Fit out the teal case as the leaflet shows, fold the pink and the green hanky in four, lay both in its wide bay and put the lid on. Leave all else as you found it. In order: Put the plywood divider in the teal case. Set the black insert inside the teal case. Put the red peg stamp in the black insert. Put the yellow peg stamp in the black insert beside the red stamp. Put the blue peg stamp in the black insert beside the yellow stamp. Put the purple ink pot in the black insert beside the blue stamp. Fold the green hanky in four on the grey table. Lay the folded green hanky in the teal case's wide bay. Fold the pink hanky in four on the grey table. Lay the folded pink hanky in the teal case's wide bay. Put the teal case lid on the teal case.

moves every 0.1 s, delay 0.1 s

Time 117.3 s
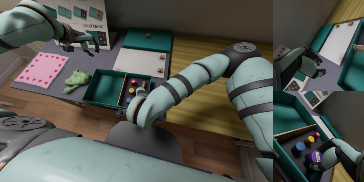C566 R497608287500600500505500600035t513515605i517562605m503563605e563554293 L444581337500600500446500416020t513477604i518445605m504445605e372536273 E513554

R500503498
R500505498
R501507498
R501507499
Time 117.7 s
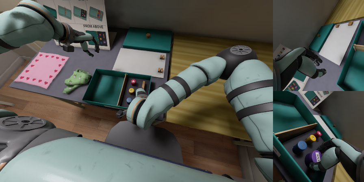C566 R497611286500600500505500600035t513515605i517562605m503563605e563555293 L444581337500600500446500416020t513477604i518445605m504445605e372536273 E513554

R500505499
R500503499t500524494
R501501499501500500500
hold
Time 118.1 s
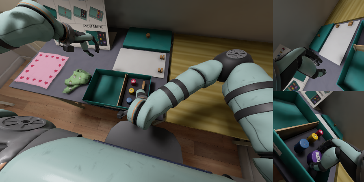C566 R497613287500600500505500600035t512515605i517562605m503563605e563558293 L444581337500600500446500416020t513477604i518445605m504445605e372536273 E513554

hold
Rt501518496i500488497m501493498 Lt500503500i500497500m500497500
Rt500506499i500496499m500497499 Lt500505500i500495500m500495500
Rt500499500i500501500m500501500
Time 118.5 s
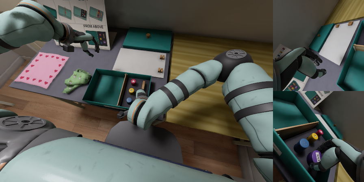C566 R497614287500600500505500600035t511514605i518562605m504563605e563558293 L444581337500600500446500416022t513478604i518443605m504443605e372536273 E513554

Rt500499500i500502500m500501500
Rt500499500i500502500m500502500
Rt500498500i500502500m500502500
Rt500495500i500505500m500505500
Rt501497500i500504500
Rm500502500
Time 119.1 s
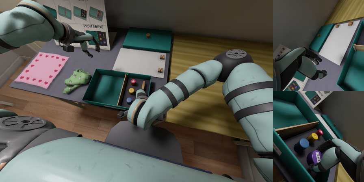C566 R497614287500600500505499600043t511511605i518566605m503567605e563558293 L444581337500600500446500416029t513482604i518440605m504440605e372536273 E513554

Rt501500500
R500498498t501501500
R500494498e502500500
R501488499e502495500
R501478499e501484502
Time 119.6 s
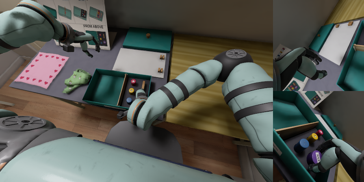C566 R497613286500600500505500600046t513510605i518569605m503569605e563558293 L444581337500600500446500416029t513482604i518440605m504440605e372536273 E513554

R501469501500499500500
R505465507498497500500
R509466515497494500500e526491497
R514474526495489500500e539515491
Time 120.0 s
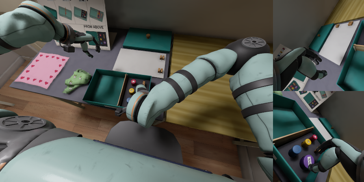C566 R498601288500600499503501600046t513510605i518569605m503569605e566549294 L444581337500600500446500416029t513482604i518440605m504440605e372537274 E513554

R519484535493485499500e545533485 L502498499
R524492538491481499500e540537480 L509499500500499500500
R525497537491479498500e532533480 L517501501501497500500
R524499532491477497500e520524485 L530503503501495500500
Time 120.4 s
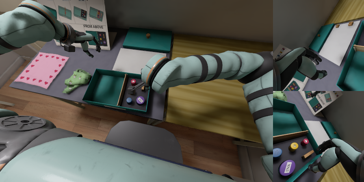C566 R506593302502599488481512597046t513510605i518569605m503569605e583559288 L445581337500600500446500416029t513482604i518440605m504440605e372538275 E513554

R522500527491477496500 L543504504500494500500
R522500523491477495500 L551505505500494500500
R521499520491477494500 L554505504501494500500
R520499517492477493500 L555505498502493500500
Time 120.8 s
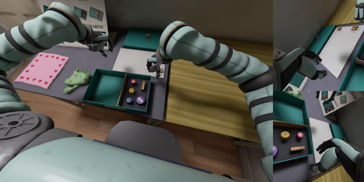C566 R516593315514596476451528582046t513510605i518569605m503569605e589565283 L462584339500600499453500412029t513482604i518440605m504440605e383552292 E513554

R519499515493477493500 L553505492502493499500
R519498514493477492500e490497505 L550505483501493499500e548513530
R518498513494477491500 L546505475500493499500
R517499512495478491500 L541505466501493499500
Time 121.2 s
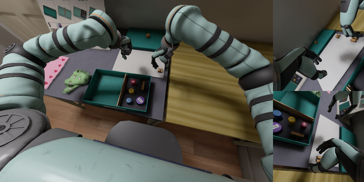C566 R525593322534590472430544557046t513510605i518569605m503569605e587563284 L485587336500600501463501407029t513482604i518440605m504440605e403558309 E513554

R516500511496480491500 L536505459501494499500
R512499508497485493500 L532504455500495499500
R508498504499490496500 L530504453499495499500
R504498501500495498500 L529503452500494499500
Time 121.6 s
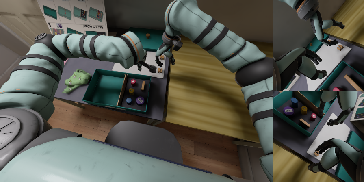C566 R532594328551583478423556531046t513510605i518569605m503569605e583560287 L502590320500600502471502404029t513482604i518440605m504440605e424555317 E513554

L528503453500495500500
L524503460499496500500e553470500
L520502466499496499500e547461494
L517501469499496499500e549431482
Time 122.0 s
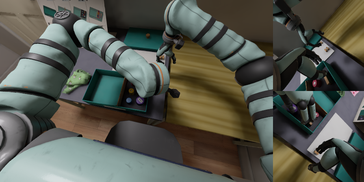C566 R533593328554582480423557527046t513510605i518569605m503569605e582559287 L513592300500600503478502402029t513482604i518440605m504440605e449542320 E513554

L513500475499497500500e547414468
L509499483e536428462
L505498491e518464476
hold
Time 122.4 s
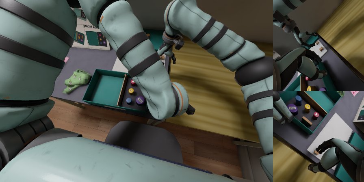C566 R533594328554582480423557528046t513510605i518569605m503569605e582560287 L519594290500600503483503402029t513482604i518440605m504440605e469510307 E513554

hold
hold
hold
hold
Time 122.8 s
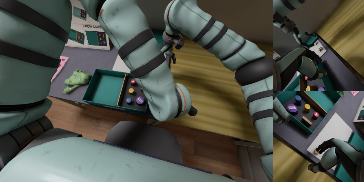C566 R533594328554582480423557528046t513510605i518569605m503569605e583559287 L520594290500600502483502402029t513482604i518440605m504440605e471507305 E513554

hold
R499498499 L499498499500499500500
hold
hold
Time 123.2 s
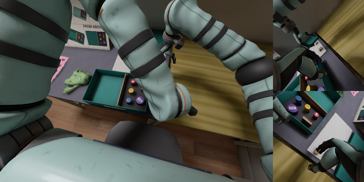C566 R533593328554582480423557528046t513510605i518569605m503569605e582559287 L520593290500600502483502401029t513482604i518440605m504440605e470507305 E513554

hold
L500499499 B500502500
B499508500
B498515500
B498523500
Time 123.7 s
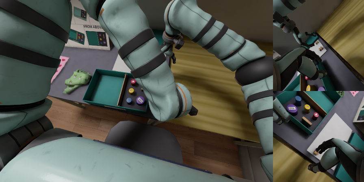C566 R532593328553582481422557528046t513510605i518569605m503569605e581559287 L519594290500600502484502401029t513482604i518440605m504440605e469507305 E513554

B497531500
B496539500
B495545500
B494550500
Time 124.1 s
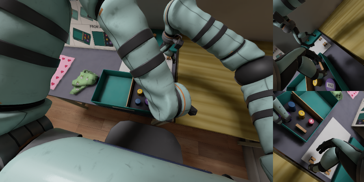C566 R532593328554582480423557528046t513510605i518569605m503569605e581559288 L519593290500600502484502401029t513482604i518440605m504440605e469507305 E513554

B494555500
B493560500
B493564500
B493566500
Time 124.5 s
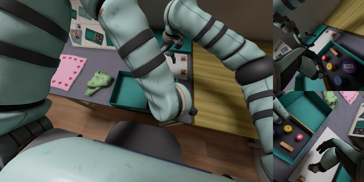C566 R533593328553582481423557528046t513510605i518569605m503569605e582559287 L519593290500600502484502401029t513482604i518440605m504440605e470507305 E513554

B492568500
B492569500
B492570500
B492569500
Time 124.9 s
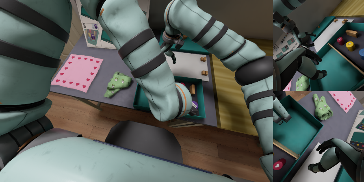C566 R533593328554582480423557528046t513510605i518569605m503569605e582559287 L520593290500600502484502401029t513482604i518440605m504440605e470507305 E513554

R499499499 B493567500
B493565500
B493561500
B494557500
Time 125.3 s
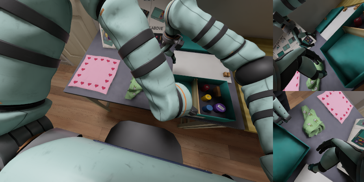C566 R533593328554582480423557528046t513510605i518569605m503569605e583559287 L520593290500600502483502401029t513482604i518440605m504440605e471507305 E513554

B494552500
B494546500
B495540500
B497534500
